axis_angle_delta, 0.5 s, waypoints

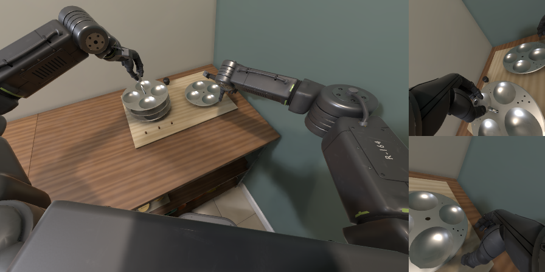R 653 -9 50, 7 16 -98, 91 -41 0, 59, tips 13 4 105, 18 75 105, 3 76 105, -10 76 102, -23 77 91. L 562 311 180, 0 0 -100, -100 5 0, 12, tips 13 -27 104, 19 -50 105, 5 -53 105, -9 -35 47, -18 -35 43. Base. Camera 124 11 502, 55 7 -83, 13 -99 0

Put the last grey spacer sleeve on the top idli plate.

right position: 0.0 0.0 0.0; gripper: 5.9; thumb: 0.0 0.0 0.0; index: 0.0 0.1 0.0; middle: 0.0 -0.1 0.0; ring: 0.0 0.0 0.0; little: 0.0 0.0 0.0
left position: -0.1 -0.1 -0.7; rotation: -0.60 0.63 -0.49 0.3; gripper: 0.0; thumb: -0.1 -1.0 -0.3; index: -0.1 0.4 -0.1; middle: 0.0 0.7 -0.3; ring: 0.0 0.0 0.0; little: 0.0 0.0 0.0
base: 0.0 0.0 0.0
